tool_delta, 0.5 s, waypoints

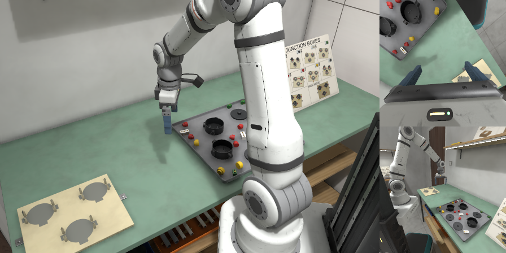R -58 581 806, 0 100 0, -12 0 -99, 110. Base. Camera 824, 0 60 80, 100 0 0

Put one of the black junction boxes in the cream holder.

R675422466500500559500
